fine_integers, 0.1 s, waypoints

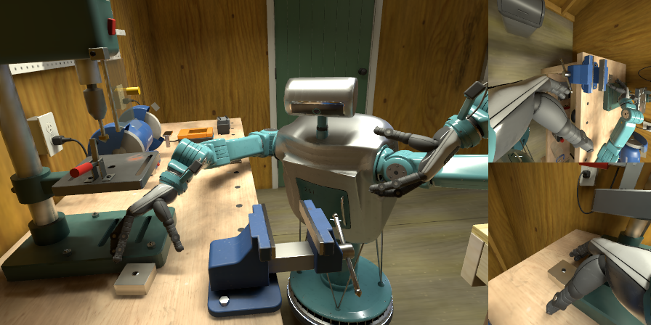R 848 -29 57, 38 49 -78, 84 -53 8, 96, tips 15 -12 123, 21 105 124, 4 106 126. L 489 274 197, 23 -97 -9, -49 -20 85, 96, tips 15 12 123, 21 -106 124, 4 -106 126. Camera 1079 463 431, -68 -64 -37, -66 74 -6
84801,-2878,5695,-23888,-13615,-8834,9600,1494,-1174,12312,2147,10511,12445,381,10631,12565,48938,27445,19684,16739,-2718,5942,9600,1527,1215,12301,2113,-10579,12376,411,-10567,12574

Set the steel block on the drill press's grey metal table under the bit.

84793,-2878,5721,-23908,-13638,-8866,9600,1501,-1131,12370,2141,10531,12439,388,10559,12557,48958,27470,19649,16780,-2754,6021,9600,1512,1192,12311,2192,-10634,12385,417,-10589,12571
